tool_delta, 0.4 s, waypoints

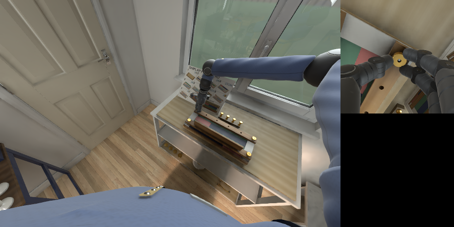R 227 688 626, -1 100 1, 22 -1 98, 12, tips 0 -18 176, 15 18 178, -15 15 177. Base. Camera 1517, 0 76 64, 100 0 0

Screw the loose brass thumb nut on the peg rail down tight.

R500500496500500501503t500497500i500502500m500503500
